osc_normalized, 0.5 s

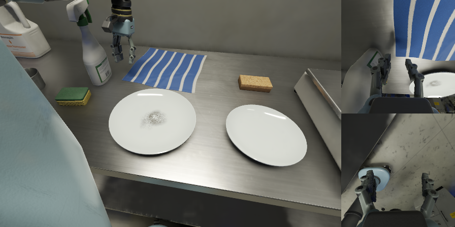R 486 -406 889, 0 0 -100, 0 -100 0, 104. L 306 636 974, -17 -5 -98, 60 -80 -7, 38. Camera 117 65 1289, 39 55 -73, 82 -58 0

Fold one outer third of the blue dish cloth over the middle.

[0.000, 0.000, 0.000, 0.000, 0.000, 0.000, -1.00, 0.017, -0.023, -0.254, 0.000, 0.000, 0.000, 0.26]
